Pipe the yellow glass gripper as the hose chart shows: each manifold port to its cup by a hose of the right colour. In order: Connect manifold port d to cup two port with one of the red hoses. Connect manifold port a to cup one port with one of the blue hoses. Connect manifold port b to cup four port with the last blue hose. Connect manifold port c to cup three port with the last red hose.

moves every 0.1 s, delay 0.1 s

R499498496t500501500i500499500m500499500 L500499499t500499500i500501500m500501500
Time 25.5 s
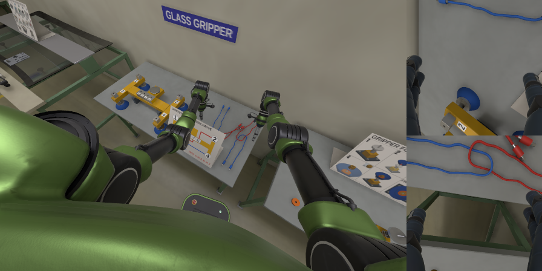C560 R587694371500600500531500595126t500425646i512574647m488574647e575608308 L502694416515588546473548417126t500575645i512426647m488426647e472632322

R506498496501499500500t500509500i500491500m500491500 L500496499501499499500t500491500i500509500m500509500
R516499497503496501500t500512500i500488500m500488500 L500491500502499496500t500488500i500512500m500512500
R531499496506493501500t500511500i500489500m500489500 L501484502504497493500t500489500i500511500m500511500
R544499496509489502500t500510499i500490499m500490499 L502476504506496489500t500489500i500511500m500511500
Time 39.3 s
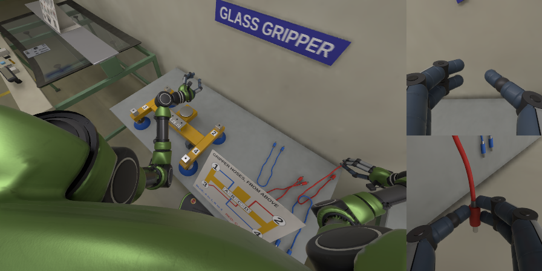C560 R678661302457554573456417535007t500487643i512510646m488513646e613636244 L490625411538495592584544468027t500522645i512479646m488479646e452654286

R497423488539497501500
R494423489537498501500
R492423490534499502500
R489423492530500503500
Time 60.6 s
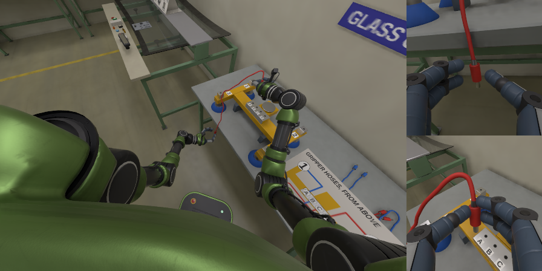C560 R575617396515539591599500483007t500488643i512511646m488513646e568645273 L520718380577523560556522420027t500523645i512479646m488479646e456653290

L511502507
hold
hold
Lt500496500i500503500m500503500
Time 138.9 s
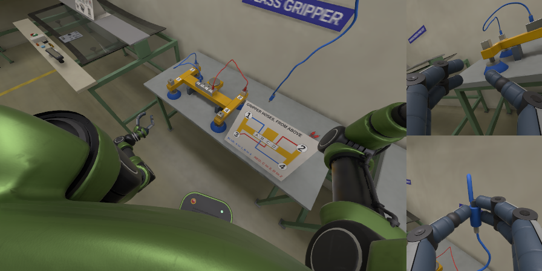C560 R582507344502481598599486496007t500488644i512510646m488514646e603600301 L407683391526478594588545486028t500523645i512478646m488478646e431652284

R405519516497485508500
R406522515495486508500 L500499499
R407526514493487508500
R408530512491488508500
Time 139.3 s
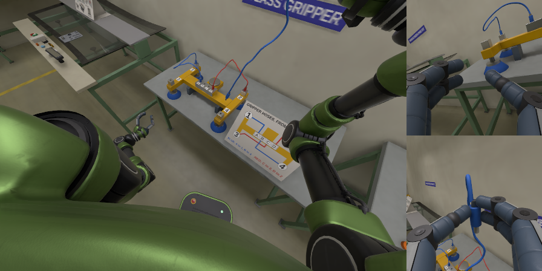C560 R552513350488484598599495511007t500488643i512510646m488514646e577607309 L407683391526478594588545486028t500523645i512478646m488478646e432652284

R408533511489489507500
R409536509488490506500
R411539507486491505500
R412542505485492504500
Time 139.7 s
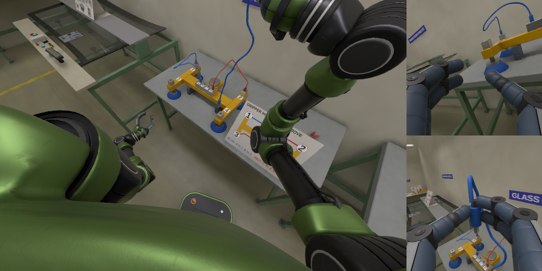C560 R524524354478494597597504523007t500488643i512511646m488514646e551615306 L407683391526478594588545486028t500523645i512478646m488478646e432652284

R413544503485494503500
R415548501485496501500
R417552500484498498500
R420556499484499496500
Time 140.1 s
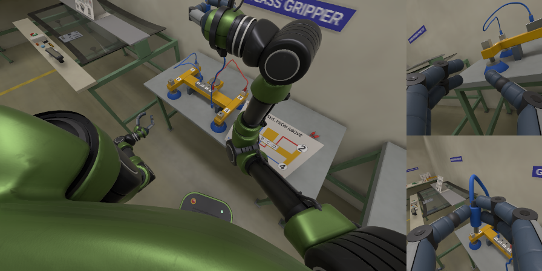C560 R497538356472509596596511527007t500488643i512511646m488514646e531621297 L407683391526478594588545486028t500523645i512478646m488478646e432652284

R424561500484502493500
R429566500485504491500
R437572500487505490500
R446578499489505489500
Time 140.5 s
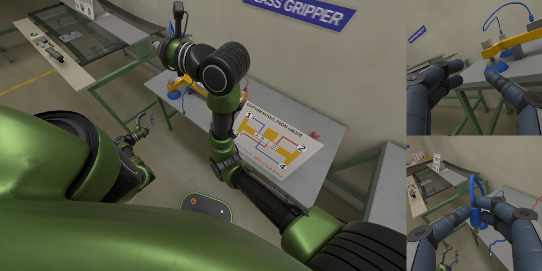C560 R473557357475527593597509523007t500488643i512511646m488514646e518626285 L408683391526478594588545486028t500523645i512478646m488478646e432652284

R460585499491505490500
R474589499494504492500
R488592500
R499590504
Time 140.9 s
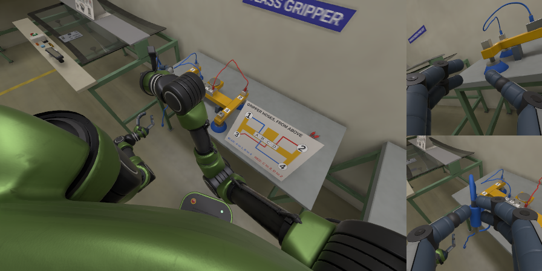C560 R461584357483538591598501518007t500488643i512511646m488514646e520637272 L408683391526478594588545486028t500523645i512478646m488478646e433652284

R514579514
R527564528
R543544545
R554529558
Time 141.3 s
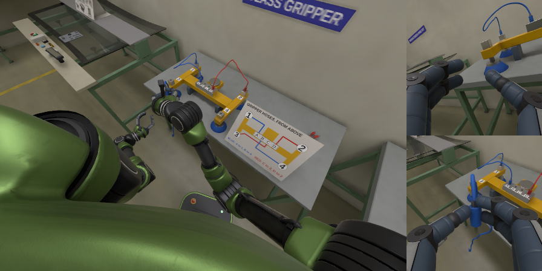C560 R464608363484539591598499518007t500488643i512511646m488514646e531645265 L408683392526478594588545486028t500523645i512478646m488478646e432652284

R562518567
R566514570
R567511572
R567510571
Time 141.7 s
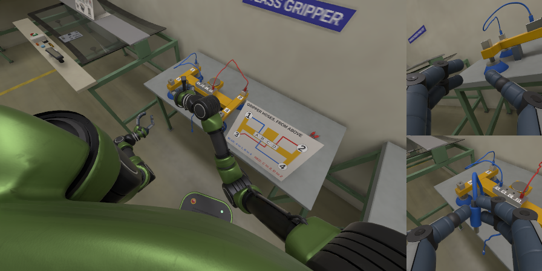C560 R482615383484539591598500518007t500488643i512511646m488514646e539643273 L408683391526478594588545486028t500523645i512478646m488478646e432652284

R565509569
R561509564
R554507556
R546506548
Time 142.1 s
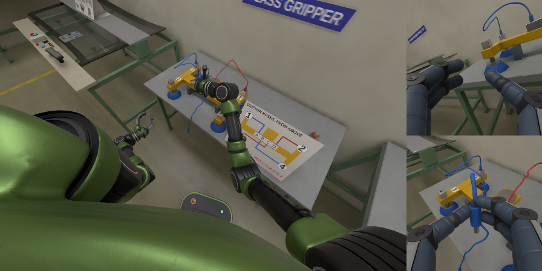C560 R502618405484539591598500518007t500488643i512511646m488514646e546637284 L407683391526478594588545486028t500523645i512478646m488478646e432652284

R537504537
R528503528
R518502517
hold
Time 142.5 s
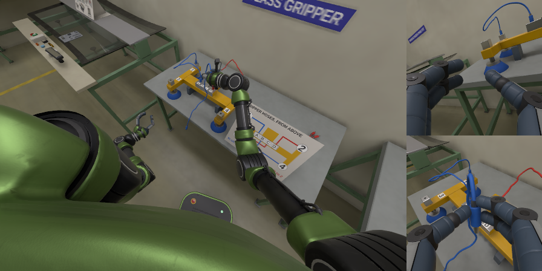C560 R513620417484539591598500518007t500488643i512511646m488514646e550632291 L407683391526478594588545486028t500523645i512478646m488478646e432652284

hold
hold
hold
hold
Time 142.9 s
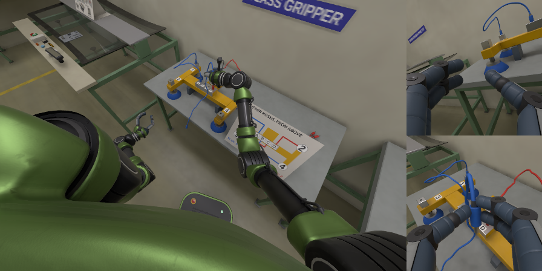C560 R514620419484539591598500518007t500488643i512511646m488514646e550632292 L407683391526478594588545486028t500523645i512478646m488478646e432652284

hold
hold
R502499498
hold
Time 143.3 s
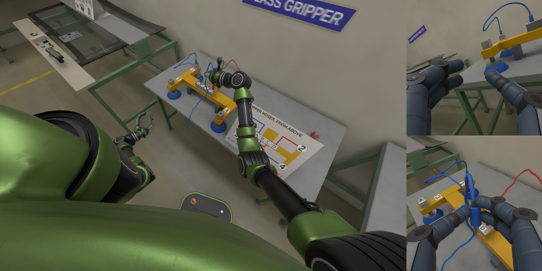C560 R514620419484539591598500518007t500488643i512511646m488514646e550632292 L407683391526478594588545486028t500523645i512478646m488478646e432652284

hold
hold
hold
hold
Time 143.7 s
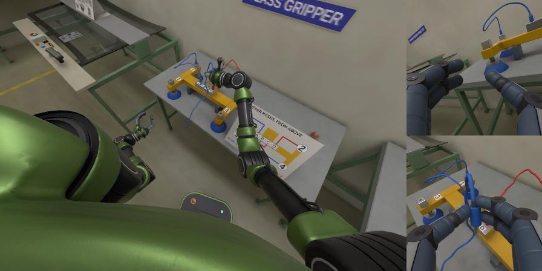C560 R514620419484539591598500518007t500488643i512511646m488514646e550632291 L407683391526478594588545486028t500523645i512478646m488478646e432652284

L511503496498500500500
L522508494495502499500
L536515489492504497500
L547519485488505496500
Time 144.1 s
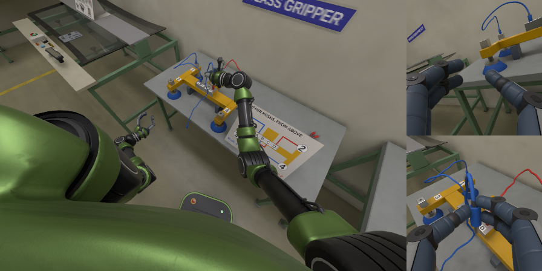C560 R514620419484539591598500518007t500488643i512511646m488514646e550632291 L411684390527480594588544484028t500523645i512478646m488478646e435653281

L558524478484507495500
L567527472479509494500
L573529465475510494500
L575530460472511495500
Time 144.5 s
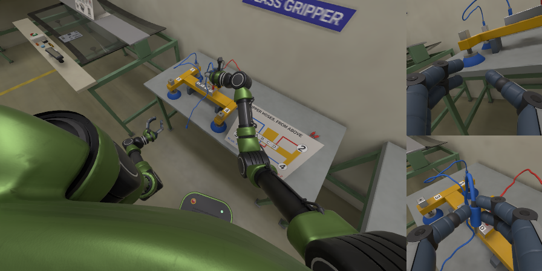C560 R514620419484539591598500518007t500488643i512511646m488514646e550632291 L431694383534499594589533468028t500523645i512478646m488478646e445656272

L572529459471510496500
L567528460471510497500
L559526468472509498500
L550524478475508499500
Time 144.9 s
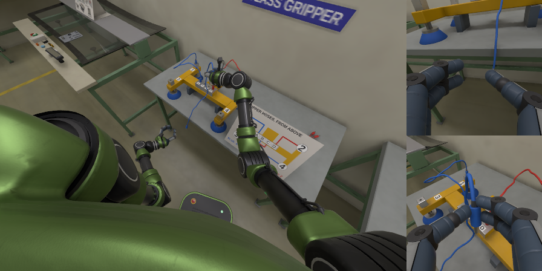C560 R514620419484539591598500518007t500488643i512511646m488514646e550632292 L450702373543522588586519453028t500523645i512478646m488478646e453657261

L538520491480506500500
L528517500485504501500
L517510503
L509505502495501500500
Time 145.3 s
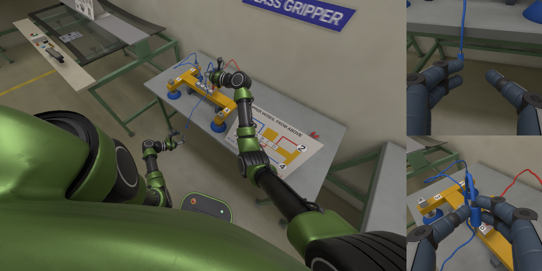C560 R514620419484539591598500518007t500488643i512511646m488514646e550632292 L462709370548540578583508445028t500523645i512478646m488478646e453657261

hold
hold
hold
hold
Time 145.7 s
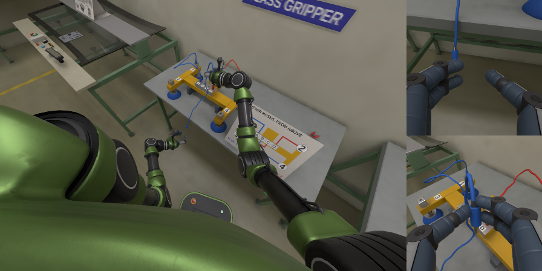C560 R514620419484539591598500518007t500488643i512511646m488514646e550632292 L464710370548542577583506445028t500523645i512478646m488478646e453657261

L500503507501499500500
L500507515502497500500
L500511525503495500500
L500514531504493501500
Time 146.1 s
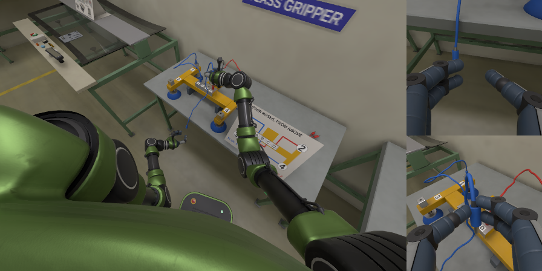C560 R514620419484539591598500518007t500488643i512511646m488514646e550632292 L464712373547541578584506446028t500523645i512478646m488478646e452657264

L500515533504492501500
L500515531504492501500
L500512526503494501500
L500510520502495501500
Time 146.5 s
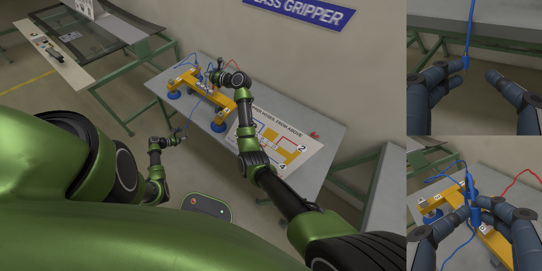C560 R514620419484539591598500518007t500488643i512511646m488514646e550632291 L464716383540538583588509453028t500523645i512478646m488478646e450656271

L500505513
hold
hold
hold
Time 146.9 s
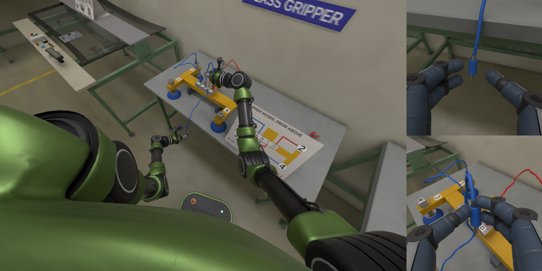C560 R514620419484539591598500518007t500488643i512511646m488514646e550632291 L463718387538538585589510456028t500523645i512478646m488478646e449656274

hold
L504504506
L507509514
L510512521
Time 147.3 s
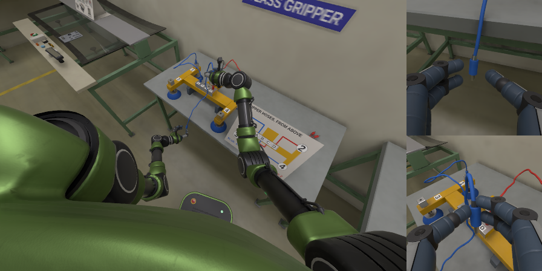C560 R514620419484539591598500518007t500488643i512511646m488514646e550632292 L464720389537538585589510456028t500523645i512478646m488478646e448656276

L511513524
L510511522
L509509518
L506505511
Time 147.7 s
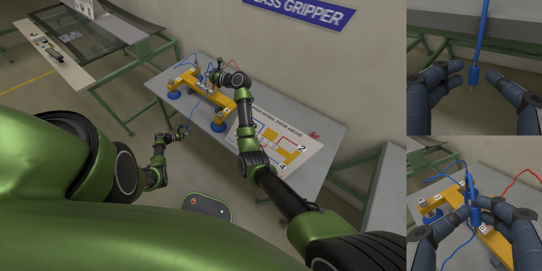C560 R514620419484539591598500518007t500488643i512511646m488514646e550632291 L467724396537537585589510456028t500523645i512478646m488478646e447654285

hold
hold
Lt500496500i500503500m500504500
Lt500495500i500504500
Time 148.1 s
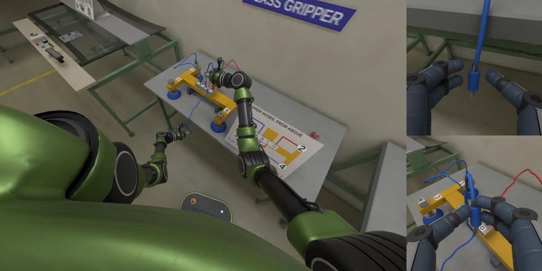C560 R514620419484539591598500518007t500488643i512511646m488514646e550632291 L468724398537538585589510456025t500522645i512479646m488479646e447653288

Li500504500m500504500
Lt500495500i500504500m500504500
Lt500495500i500504500m500504500
Lt500495500i500504500m500504500
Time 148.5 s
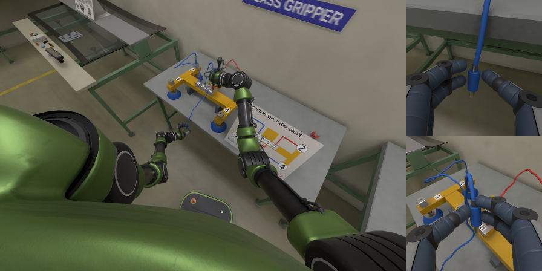C560 R514620419484539591598500518007t500488643i512511646m488514646e550632291 L468724398537538585589510456016t500516645i512483646m488483646e447653288

Lt500495500i500504500m500504500
Lt500501500i500504500m500499500
Lt500501500i500504500m500499500
Lt500498499i500499500m500501499
